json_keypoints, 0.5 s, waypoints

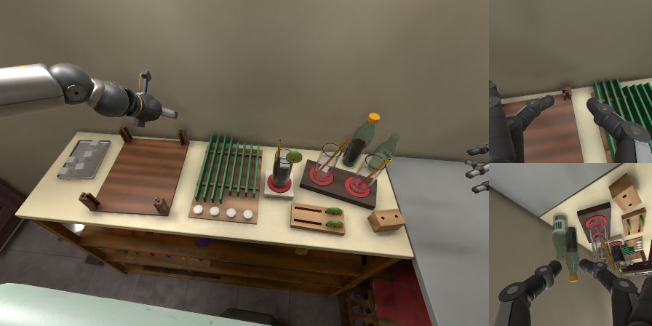R 602 -536 242, 35 60 -72, -87 50 -1, 23, tips 0 -21 145, 23 102 129, 0 20 147, -23 101 130. L 671 341 232, 69 -10 -72, -17 -98 -3, 43, tips 0 31 145, 23 -98 133, 0 -30 147, -23 -102 129. Base. Head 8 52. Camera 129 10 722, 61 9 -79, 14 -99 0
{"right": {"points": [559.9, -607.9, 327.6, 621.1, -546.4, 241.9, 583.7, -524.8, 241.6], "thumb": [0.0, -21.2, 144.8], "index": [23.0, 102.4, 129.0], "middle": [0.0, 19.6, 146.7], "ring": [-23.0, 101.3, 130.4]}, "left": {"points": [588.7, 352.8, 318.0, 665.9, 310.0, 230.7, 676.9, 372.3, 232.9], "thumb": [0.0, 31.2, 145.1], "index": [23.0, -97.9, 133.3], "middle": [0.0, -29.8, 147.0], "ring": [-23.0, -102.5, 128.9]}, "base": [0.0, 0.0, 0.000], "head": [0.140, 0.908]}

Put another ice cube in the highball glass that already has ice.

{"right": {"points": [560.0, -608.1, 327.4, 621.4, -546.7, 241.7, 583.7, -524.9, 241.5], "thumb": [0.0, -22.1, 144.7], "index": [23.0, 102.1, 129.2], "middle": [0.0, 20.6, 146.8], "ring": [-23.0, 102.9, 129.1]}, "left": {"points": [601.8, 507.6, 271.9, 688.0, 489.5, 184.4, 681.8, 552.5, 188.2], "thumb": [0.0, 31.3, 145.1], "index": [23.0, -102.5, 128.6], "middle": [0.0, -29.9, 146.9], "ring": [-23.0, -102.6, 128.8]}, "base": [0.0, -0.1, 0.000], "head": [0.143, 0.907]}
